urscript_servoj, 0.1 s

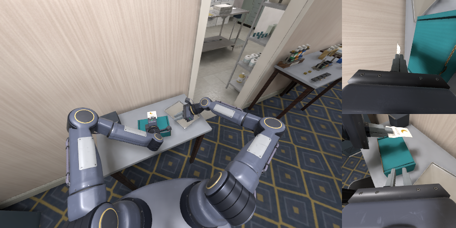R joints 55 73 67 90 -41 47 112, 544 -152 133, 18 77 -61, 97 -24 -1, 18. L joints 5 75 37 113 21 -86 35, 555 3 150, 94 0 -34, -34 1 -94, 0. Torso joints 582. Base. Head -12 50. Camera 48 -17 791, 63 -13 -77, -20 -98 0
servoj([0.9681, 1.2728, 1.1676, 1.5643, -0.7108, 0.8212, 1.9539]) # right
rq_move(213) # right
servoj([0.0899, 1.3113, 0.6424, 1.9690, 0.3618, -1.4998, 0.6167]) # left
rq_move(255) # left
set_torso([0.582])
set_base([0.000, 0.000, 0.0000])
set_head([-0.2019, 0.8771])

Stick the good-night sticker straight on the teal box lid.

servoj([0.8847, 1.2809, 1.1324, 1.5474, -0.7233, 0.7531, 1.9946]) # right
servoj([0.0863, 1.3655, 0.6039, 1.9637, 0.3158, -1.5329, 0.6511]) # left
rq_move(254) # left
set_base([0.000, 0.000, -0.0004])
